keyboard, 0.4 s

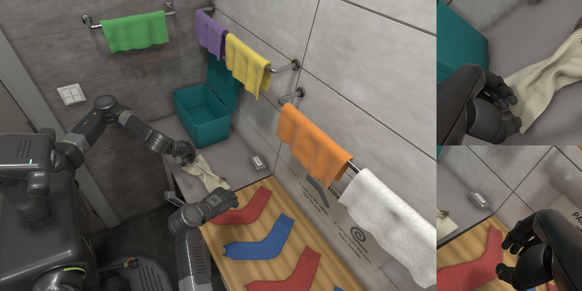R 14 759 438, 23 94 26, 64 -35 68, 21, tips 15 29 124, 21 64 125, 4 65 125, -13 65 121, -28 67 109. L -138 862 707, -2 100 3, -76 0 -66, 18, tips 14 -31 124, 21 -63 125, 4 -64 125, -13 -64 121, -28 -66 109. Base. Camera 1755, 0 73 69, 100 0 0

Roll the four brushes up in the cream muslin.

L> w1 z2
